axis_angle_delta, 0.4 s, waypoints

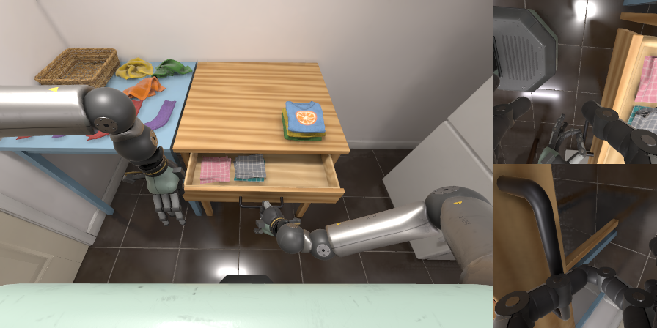R 422 -59 714, 63 26 -73, -76 0 -65, 0, tips 0 2 136, 23 77 145, 0 10 146, -23 78 145. L 389 196 908, -1 -10 -99, 100 0 -1, 49, tips 0 16 145, 23 -77 145, 0 -51 146, -23 -77 145. Base. Head 0 54. Camera 124 0 1440, 58 0 -81, 0 -100 0

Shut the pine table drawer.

right position: 3.4 -0.1 -0.1; rotation: -0.08 -0.91 -0.40 0.6; thumb: 0.0 0.7 -0.6; index: 0.0 0.0 0.0; middle: 0.0 -3.1 -2.1; ring: 0.0 0.0 0.0
left position: 0.1 0.0 0.0; rotation: -0.16 0.99 0.06 0.1; gripper: 4.9; thumb: 0.0 0.0 0.1; index: 0.0 0.0 0.0; middle: 0.0 0.0 0.0; ring: 0.0 0.0 0.0
base: 0.0 0.0 0.0
head: 0.1 0.0
